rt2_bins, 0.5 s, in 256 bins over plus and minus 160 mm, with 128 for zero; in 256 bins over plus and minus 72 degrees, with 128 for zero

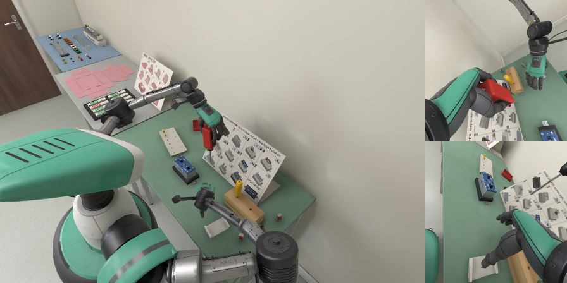R 336 11 134, 1 0 -100, 62 78 1, 96, tips 15 -12 123, 21 106 124, 4 106 125, -13 107 122, -28 104 102. L 463 109 379, 0 0 -100, -20 98 0, 35, tips 16 -21 124, 20 -71 126, 4 -71 125, -12 -65 121, -28 -66 109. Base. Camera 26 -442 1036, 45 55 -70, 77 -64 -1

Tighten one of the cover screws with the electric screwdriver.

0 128 128 128 128 128 128 0 128 128 128 128 128 128 128 128 128 128 128 128 128 128 128 116 198 62 129 129 134 200 128 128 128 128 128 128 128 129 127 128 128 128 128 128 128 128 128 128
